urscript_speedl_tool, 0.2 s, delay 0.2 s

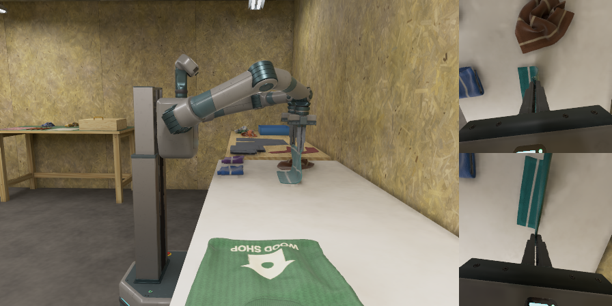R 342 235 1575, -1 100 0, 100 1 -2, 4. L 346 236 1799, -1 100 0, 100 1 -2, 4. Base. Camera 1206, 0 16 99, 100 0 0

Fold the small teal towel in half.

speedl(in_tool([0.000, 0.096, 0.094, 0.00, 0.00, 0.00]), a=5) # right
rq_move(255) # right
speedl(in_tool([0.003, 0.099, 0.097, 0.00, 0.00, 0.00]), a=5) # left
rq_move(255) # left
set_base([0.000, 0.000, 0.00])
